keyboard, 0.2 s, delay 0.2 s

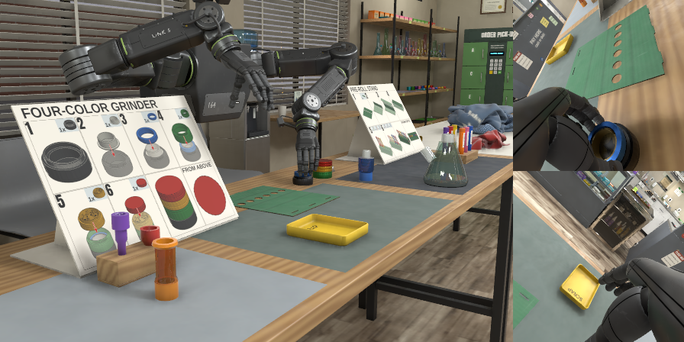R -13 71 1175, 0 100 0, 83 0 -56, 81, tips 13 -10 103, 18 89 104, 3 89 105, -11 90 102, -24 88 86. L 129 281 1528, 0 100 0, 6 0 100, 45, tips 13 -11 105, 18 -68 105, 3 -69 105, -10 -63 102, -23 -64 92. Base. Camera 319, 0 18 98, 100 0 0

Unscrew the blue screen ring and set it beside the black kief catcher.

L> f1 q10 x16 thumb 1 -2 0 index 0 1 0 middle 0 1 0
